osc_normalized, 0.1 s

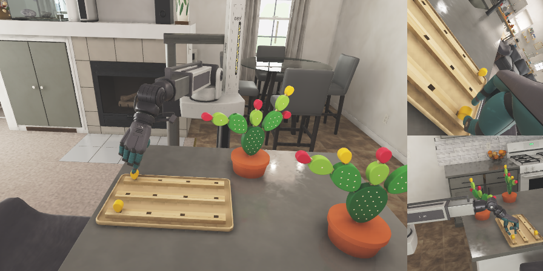R 711 -300 67, -4 -25 -97, 99 -17 0, 8, tips 15 29 122, 15 67 123, 7 36 87, -9 31 78, -18 32 70. Base. Camera 1416 -187 507, -89 12 -43, 13 99 2

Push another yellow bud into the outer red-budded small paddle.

[-0.002, -0.014, -0.036, 0.000, 0.000, 0.000, 0.95, 0.000, 0.000, 0.000, 0.002, -0.008, -0.001, 0.000, 0.000, 0.000, 0.000, 0.000, 0.000, 0.000, 0.000, 0.000, 0.000, 0.000, 0.000]
